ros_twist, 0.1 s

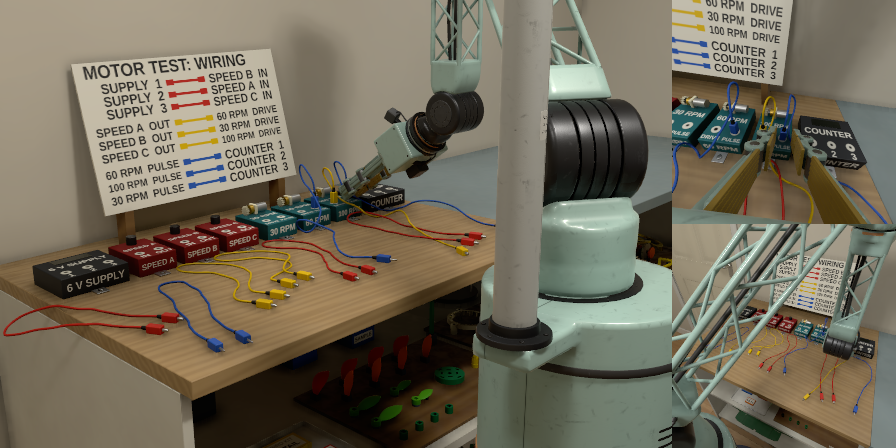R 729 -284 67, 82 0 -58, 0 -100 0, 30. Camera -522 988 489, 69 -67 -27, -70 -71 -2

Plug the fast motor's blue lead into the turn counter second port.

twist: {linear: {x: -0.054, y: -0.002, z: 0.052}, angular: {x: -0.10, y: 0.16, z: 0.00}}
gripper: {position: 0.030}
